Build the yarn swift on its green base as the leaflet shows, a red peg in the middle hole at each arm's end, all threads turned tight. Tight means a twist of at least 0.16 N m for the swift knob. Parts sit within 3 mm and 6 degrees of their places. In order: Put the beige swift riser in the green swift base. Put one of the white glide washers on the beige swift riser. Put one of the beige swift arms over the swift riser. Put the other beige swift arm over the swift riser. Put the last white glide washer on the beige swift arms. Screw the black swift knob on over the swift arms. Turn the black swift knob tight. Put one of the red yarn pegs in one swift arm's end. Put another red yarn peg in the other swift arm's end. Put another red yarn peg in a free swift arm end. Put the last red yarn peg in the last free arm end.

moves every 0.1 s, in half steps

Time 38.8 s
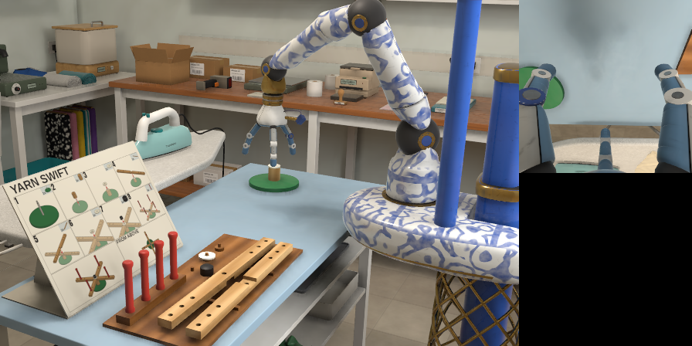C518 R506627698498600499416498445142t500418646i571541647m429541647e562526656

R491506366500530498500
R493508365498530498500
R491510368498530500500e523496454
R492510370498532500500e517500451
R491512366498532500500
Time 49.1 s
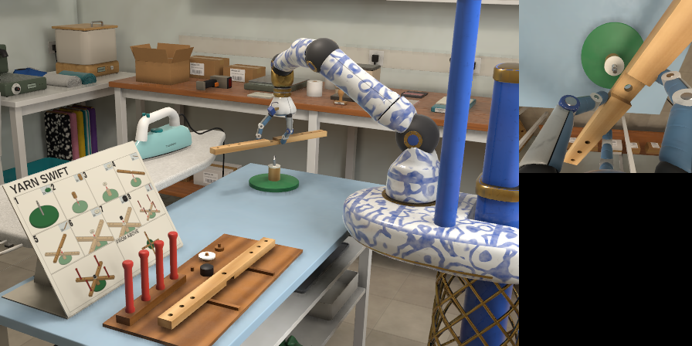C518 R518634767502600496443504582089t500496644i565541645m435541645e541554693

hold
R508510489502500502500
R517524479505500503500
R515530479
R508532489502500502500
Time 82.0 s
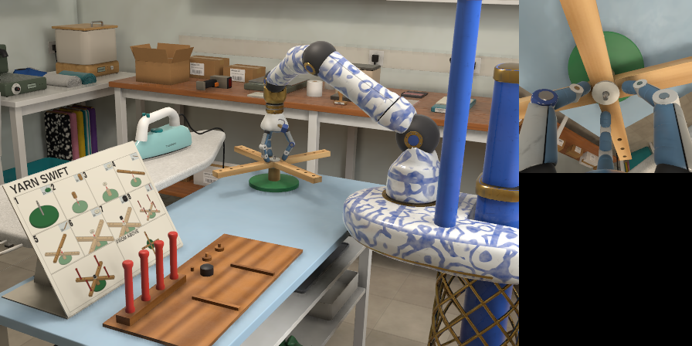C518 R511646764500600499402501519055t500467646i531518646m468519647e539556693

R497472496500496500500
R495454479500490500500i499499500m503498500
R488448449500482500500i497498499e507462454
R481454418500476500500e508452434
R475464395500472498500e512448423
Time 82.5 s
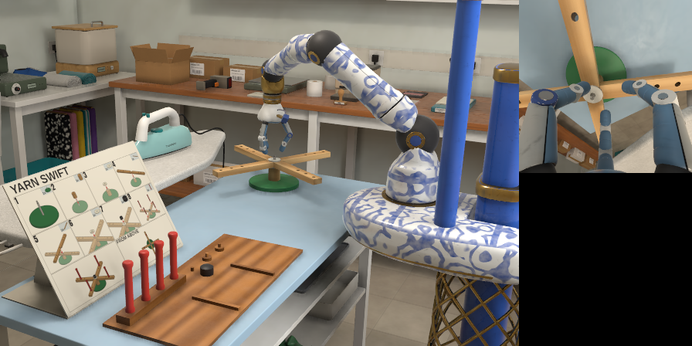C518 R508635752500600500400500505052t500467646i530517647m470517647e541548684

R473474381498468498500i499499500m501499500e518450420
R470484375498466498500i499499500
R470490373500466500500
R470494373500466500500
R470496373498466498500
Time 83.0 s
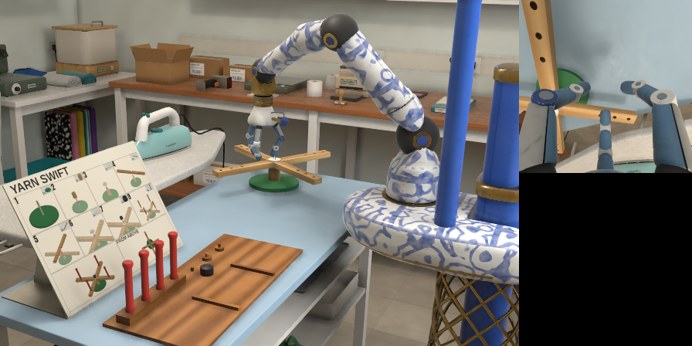C518 R500632719500600500403500474050t500467646i529517647m471516647e547536664

R470500373498466498500e521480442
R470502373498466498500e520484444
R470504373498466500500e519488451
R470504375498468500500e517492455
R470506375500466500500
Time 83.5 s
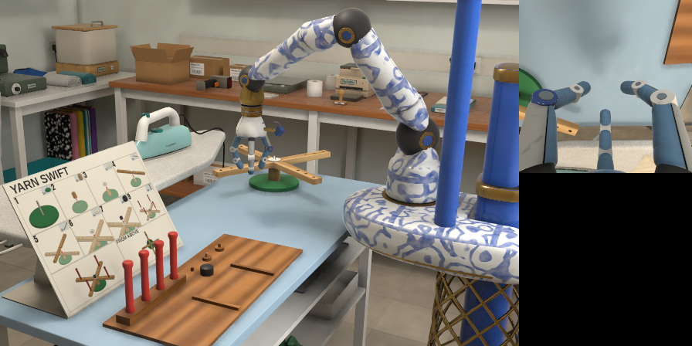C518 R491633686500600500416500446050t500467646i529517647m471516647e553532650

R470508373500466500500
R470510373498466500500
R470510375498466500500
R470510375498466500500e495516454
R470514375500466500500
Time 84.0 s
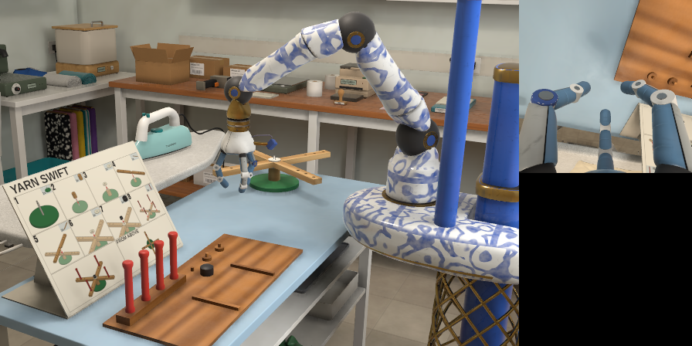C518 R483635653500600500436500423050t500467646i529517647m471516647e553533639

R470516375500466500500
R470518375498466500500
R470520375498466500500
R470522375498468500500
R472526377498468502500e478544451
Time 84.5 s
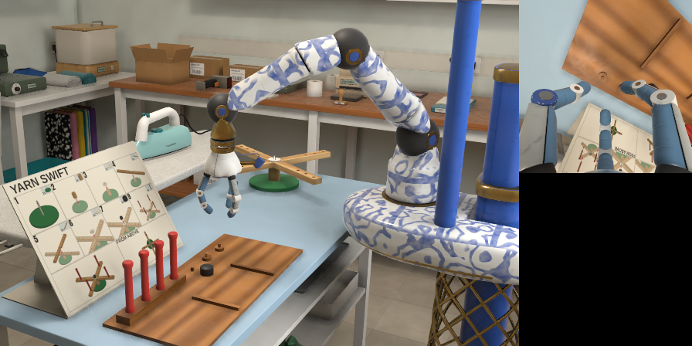C518 R475640620501600500462501407050t500467646i529517647m471516647e548542627

R473530379498466502500e478552449
R474536385498466502500e474558453
R474542399498470502500
R481544418498476500500
R487544443498480500500
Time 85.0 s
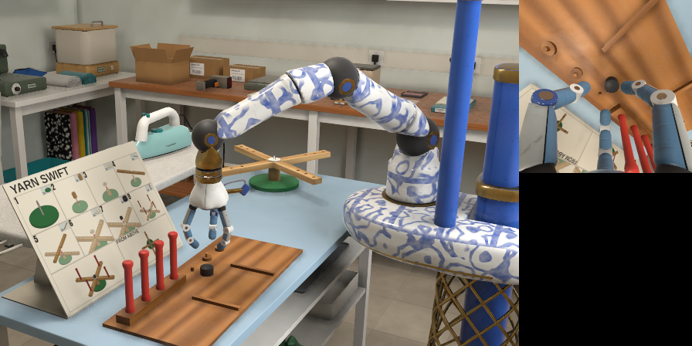C518 R469650594501600500488500401050t500467646i529517647m471516647e542557616

R491540471498486502500
R496528488498492502500
hold
hold
R498500502
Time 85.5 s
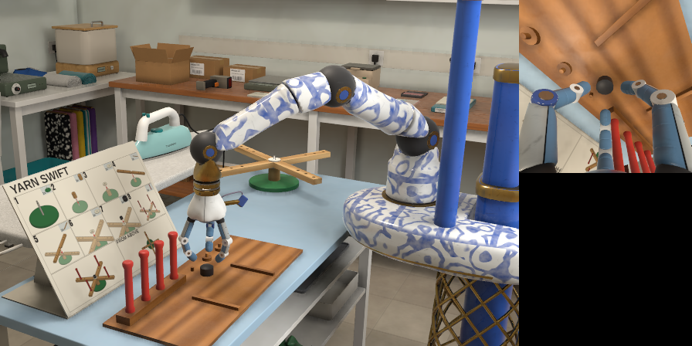C518 R468655591500600500493500400050t500467646i529517647m471516647e540562614

hold
hold
R498520500
R496540501
R496546501
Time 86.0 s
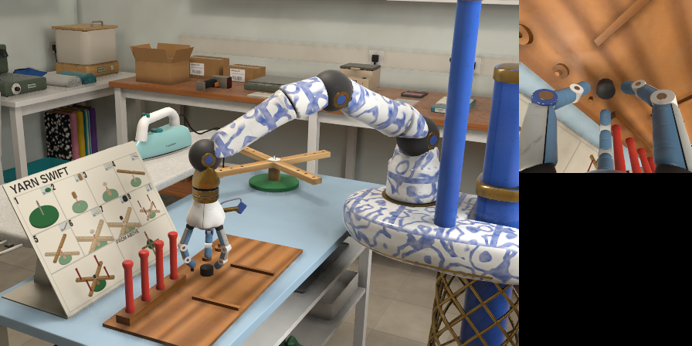C518 R467661591500600500493500400050t500467646i529517647m471516647e538564614

R500538500
R502520500
hold
R500500502
hold
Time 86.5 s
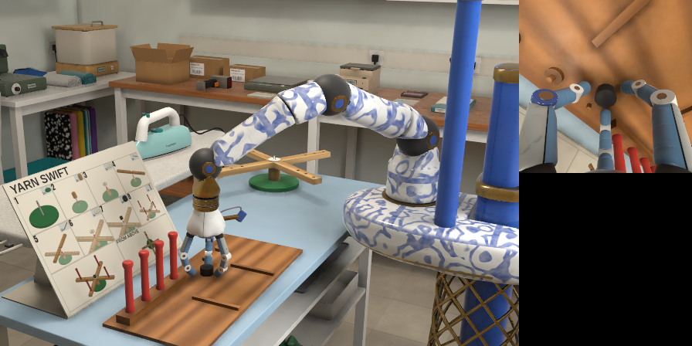C518 R467665591500600500493500400050t500467646i529517647m471516647e537567614

Rt500502500i497499500m503499500
Rt500504500i496497500m505497500
Ri496497500
Rt500504500i496497500m505497500
Rt500504501i495498500m505497500
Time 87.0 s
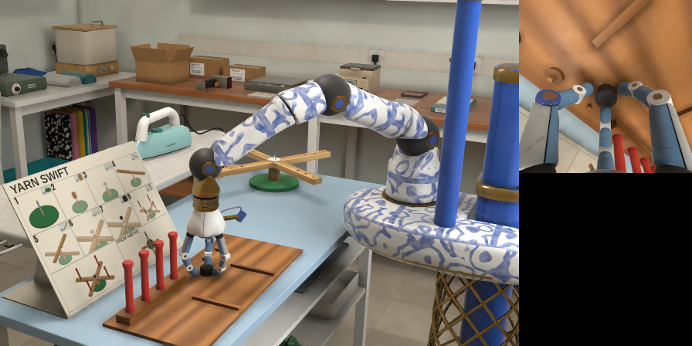C518 R467665591500600500493500400039t500472646i524514647m477513647e537567614

Rt500504501i495498500m505497500
Rt500505500i495498500m505497500
Rt500506500i496497500m505497500
Rt500506500i495497500m505497500
Rt500504499i495497498m506497498
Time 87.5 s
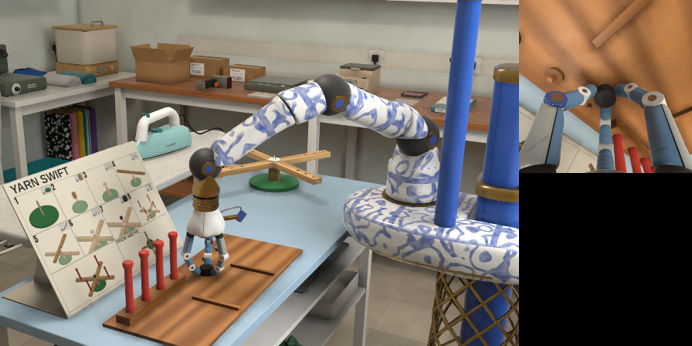C518 R467665591500600500493500400028t500477648i519511647m482510648e537567614

Rt500512494i484491491m517491491
Rt500521489i474485483m526485482
Rt500523487i471483480m528484479
Ri473484481m527484481
Rm525484482
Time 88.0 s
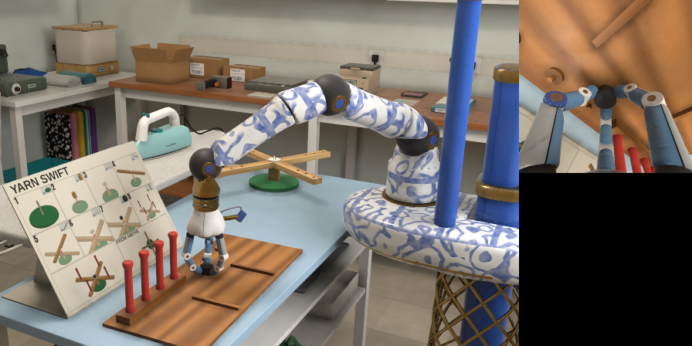C518 R467665591500600500493500400024t500479646i518511646m485510645e537567614

Rm525484483
hold
R500496500
R500480500500498500500
R501462504
R505448521500498500500
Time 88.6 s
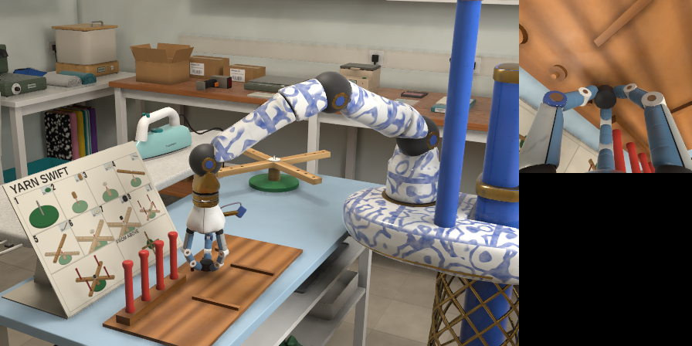C518 R467661592500600500494500400024t500479646i518511646m485510645e538564614

R511442543
R515440572502496498500e523440529
R521442596502494498500
R528448611502494498500
R529452619500494498500
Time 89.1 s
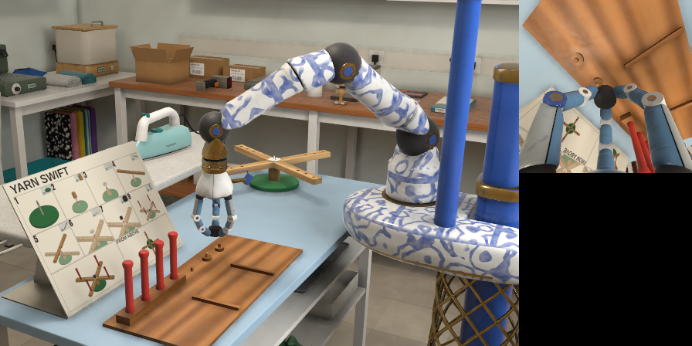C518 R472646611500600500498500400024t500479646i518511646m485510645e544548624

R530458625501494496500
R530462625501494496500e525454553
R532466627502494498500m524483483
R532468627502494498500
R530470629501494496500
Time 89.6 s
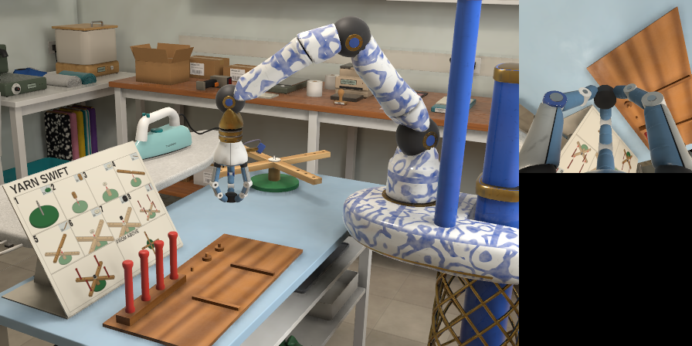C518 R481637644501600500503500400024t500479646i517511646m484509645e551535639

R530470627501494496500
R530472627502494498500e517480546
R532474627502494498500e515484542
R530478627502494498500e511488545
R530478627502492498500e507492545
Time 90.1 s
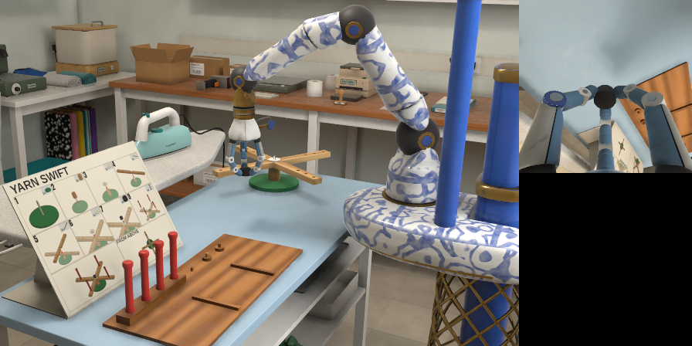C518 R489630677503600500509500400024t500479646i517511646m484509645e555530653

R530480627502492498500
R530480627502494498500
R530482629502494498500
R532484629502494500500i474483482
R532488629504494499500e489512546
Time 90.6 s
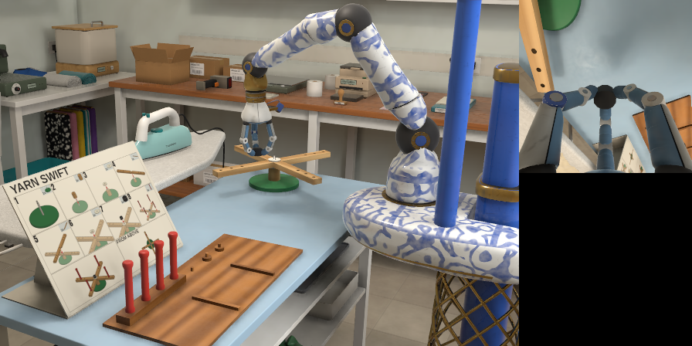C518 R497625710504600501515500401024t500479646i517511646m484509645e556530666

R532490627504494497500e483518549
R530492627502494498500e482524555
R530496629502494500500e484530563
R530502627502494500500e484534565
R529508619502494500500
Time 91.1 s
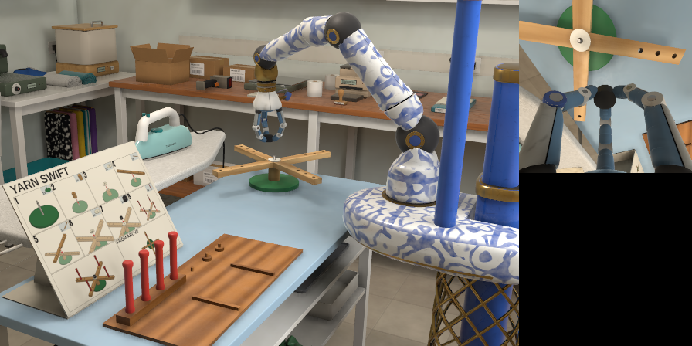C518 R506624744505600502521501402024t500479646i517510646m484509645e551537682

R524520601502494500500
R519528580502496500500
R512532551502498500500
R506530527502498500500
R502520510
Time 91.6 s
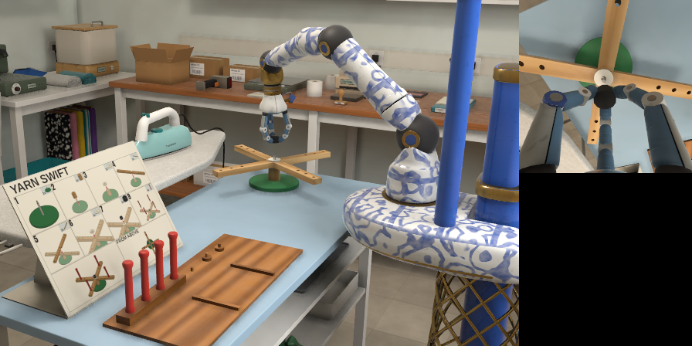C518 R511630762506600502524501403024t500479646i517510646m484509645e549546694

hold
R500500498502500502500
hold
Ri474482482m524484484
R500502500
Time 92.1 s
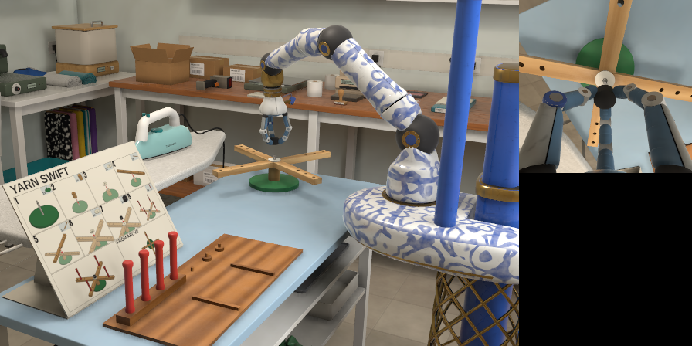C518 R511631763505600504525502403024t500479646i517510646m484509645e549545694

R502518502
R504534501498500502500
R502540502499500504500
R502534502499500504500
R502526500
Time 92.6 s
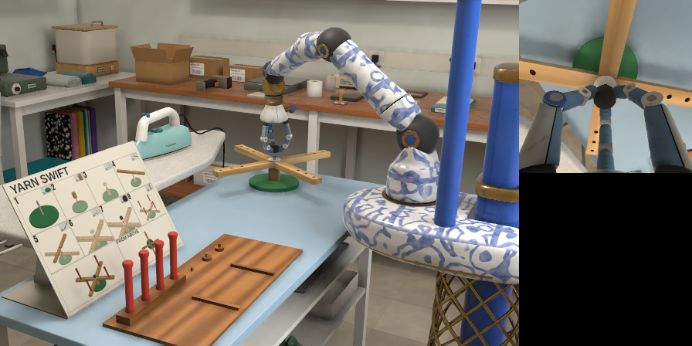C518 R511639763503600503525502403024t500479646i518510646m484509645e549547696

R500520500
R500518500
R500518500
hold
hold
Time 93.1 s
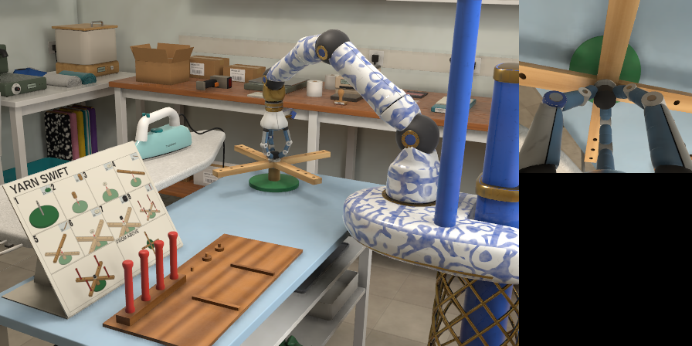C518 R511643763503600503525502403024t500479646i517510646m484509645e548549697

R500502500m523483485
hold
R500502500500504500500
R500502502500526500500
R500502502500556500500
R500502502500586500500
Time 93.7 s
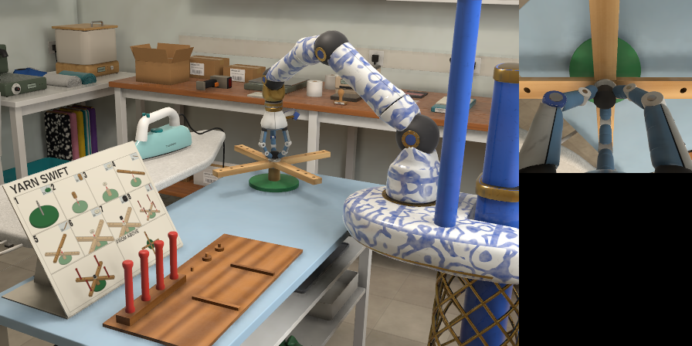C518 R511643763503600501498502400024t500479646i517510646m484509645e547549697

R500500502500608502500
R500500502502618502500e476518488
R502500502502620502500
R502500502500620502500
R502500502500618502500
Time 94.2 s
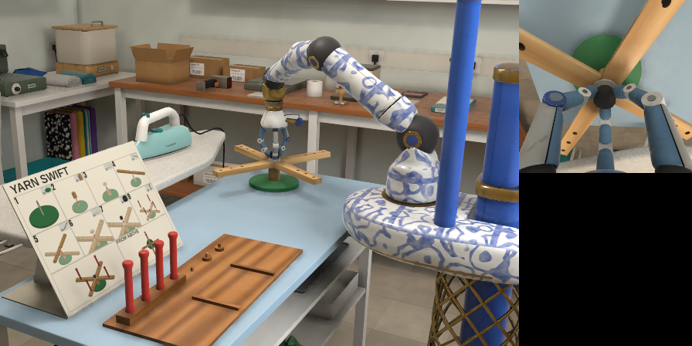C518 R511644763502600498412501453024t500479646i517510645m484509646e542553694

R502500500500618500500e477518485
R502498500502618500500
R502498500502618502500
R502498500502620502500
R502498498502620502500t501523487i475482482m524483483e479516483
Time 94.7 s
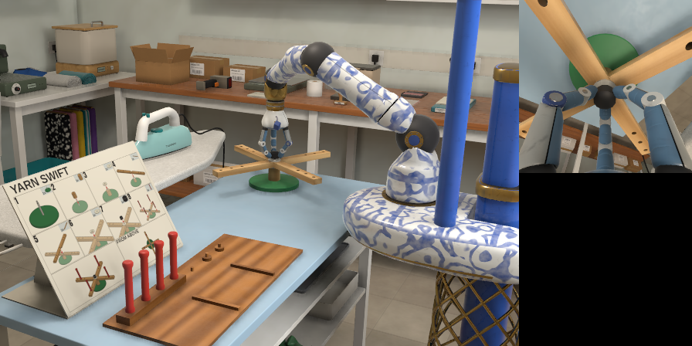C518 R511644763500600498417501555024t500479646i517510645m484509646e537557691

R500498498502618502500
R500496498500618502500
R500496498500618502500e481520485
R498496498502618500500
R498496498502618500500
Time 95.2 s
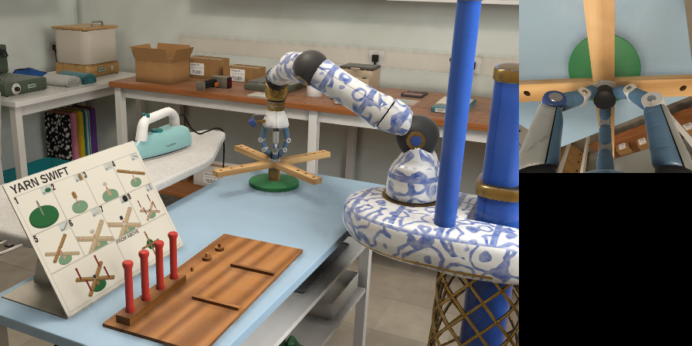C518 R512644763499600499509501600024t500479646i517510645m483509646e532562687

R498496498500618502500
R496496499500618502500e482524489
R496494499502618502500
R494494499502618502500
R494494501500618502500e487524492
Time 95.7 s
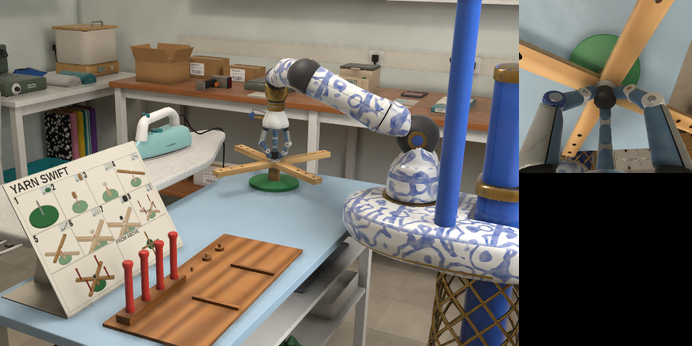C518 R512644763500600500592500539024t500479645i517511646m483509646e528567684

R494494501500618502500
R494494501500618502500
R494494501500610502500i476480482e491520497
R494494503500570502500
R494494503502528502500
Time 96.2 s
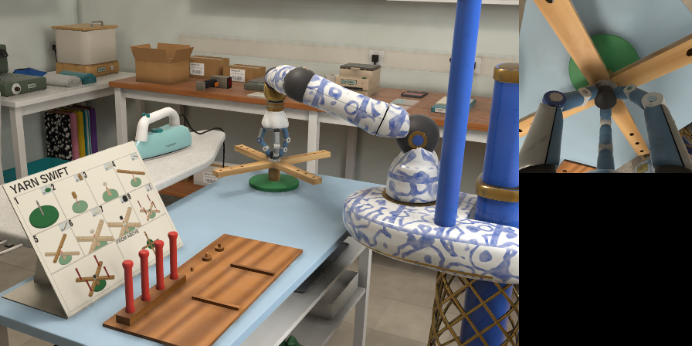C518 R512645763500600499590499457024t500480645i517512646m484510646e526573683

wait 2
Rt500517492i480485488m518486489
Rt500506498i493494497m507495497
Rt500499500i501500500m499500500
Ri501500500m499500500
Rt500498499i501500499m499500499
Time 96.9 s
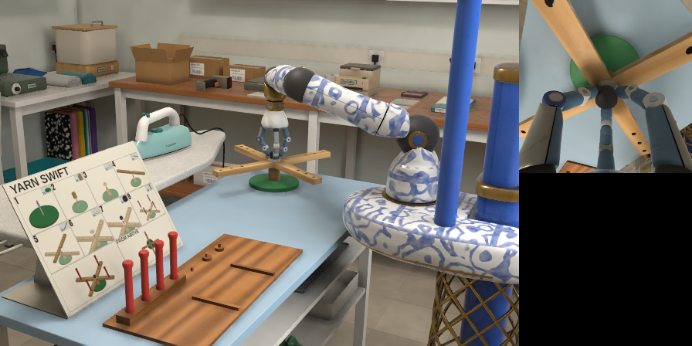C518 R511644763500600500590500456029t500478646i519514647m482512647e525573682

Rt500497500i501499499m499499499
Rt500495500i504500499m496501499
Rt500496501i505500500m494501499
Rt500497501i505500500m494502499
Rt500498501i503500500m497501500
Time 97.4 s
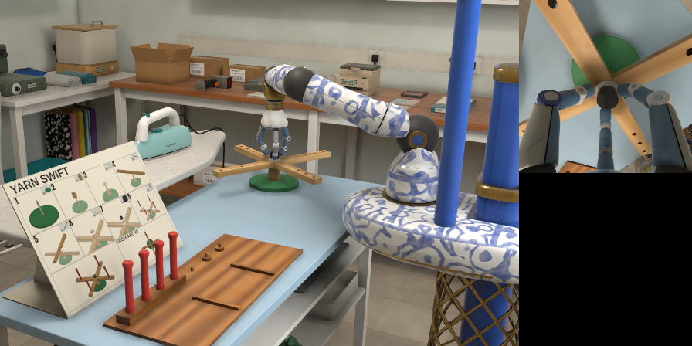C518 R511644763500600500590500457039t500474646i524515646m476514646e525572683

R500498500500496500500t500498501
R500500500500476500500
R500500500500452498500
R502500500500420498500
R502498500500396498500i500500501e509482505
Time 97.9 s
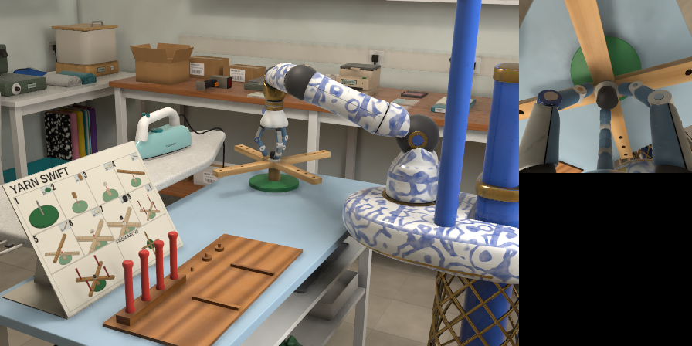C518 R511644763500600500599500489041t500472647i525514646m475514646e527570683

R502500500498384498500
R500500500498382498500e511482508
R500500500500380498500
R500498500500380498500
R502498500500382498500e513480508
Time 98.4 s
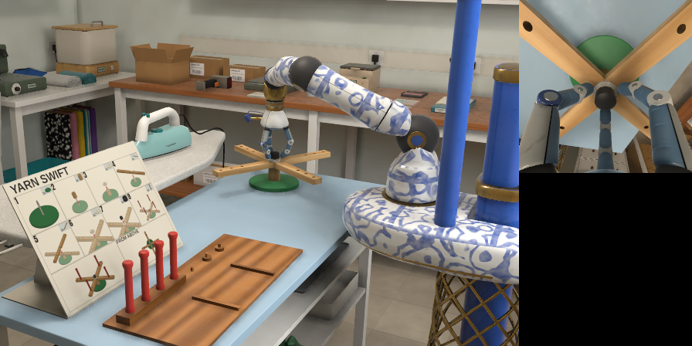C518 R511644763500600500557500582042t500472647i525515647m475514646e530565685

R500500502500382498500
R500500500498380498500
R500500500498380498500e516480512
R500500500500382498500
R500500500500382498500
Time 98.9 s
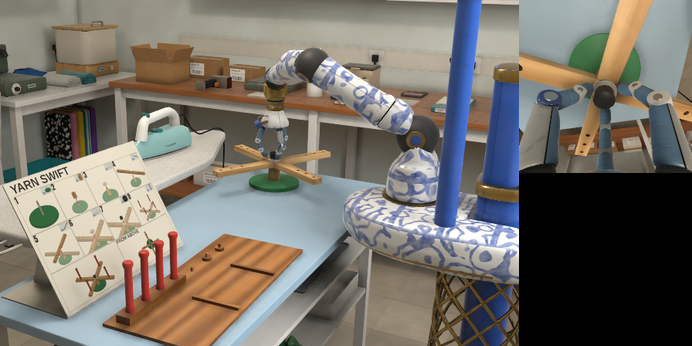C518 R511644763500600500454500589042t500472647i525514647m475514646e534560687

R502498500498382498500
R502500500498380498500e518482513
R500500500500380498500
R500500500500382498500
R502500500498382498500e520484513
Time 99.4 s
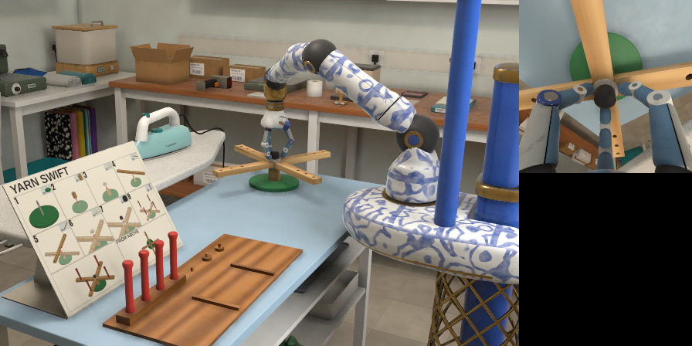C518 R511644763500600500400500501042t500472647i525514647m475514646e539554691

R500500500498382500500
R500500498498380500500
R502500500500380498500e520488513
R500500500500382498500
R500500500500382500500
